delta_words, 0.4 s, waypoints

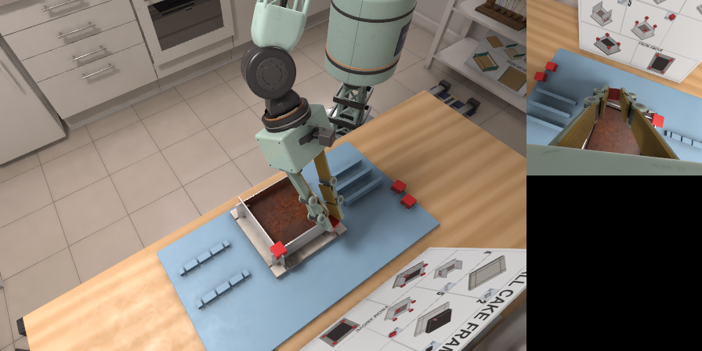R 110 664 375, 36 86 -36, -69 -1 -72, 27. Base. Camera 793, -4 81 59, 100 5 0

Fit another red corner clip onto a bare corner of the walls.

R right 10 up 10 away 31 tipaway 1 cw 12 close 27 B500500500
